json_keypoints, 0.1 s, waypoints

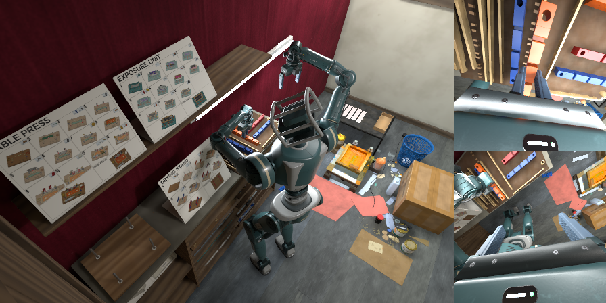R 372 -239 498, 0 0 -100, 0 -100 0, 110. L 482 -27 113, 1 0 -100, 33 -94 0, 19. Base. Camera -587 784 1430, 57 -36 -74, -54 -84 -1
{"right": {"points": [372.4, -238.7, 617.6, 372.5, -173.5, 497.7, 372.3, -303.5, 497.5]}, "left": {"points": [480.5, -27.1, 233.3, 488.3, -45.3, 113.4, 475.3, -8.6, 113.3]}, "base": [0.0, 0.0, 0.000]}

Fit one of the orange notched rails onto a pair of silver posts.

{"right": {"points": [372.2, -238.3, 618.3, 372.4, -173.2, 498.3, 372.3, -303.2, 498.3]}, "left": {"points": [424.3, 32.5, 285.9, 427.7, 23.9, 165.8, 420.9, 43.0, 166.0]}, "base": [-0.3, -0.3, -0.001]}
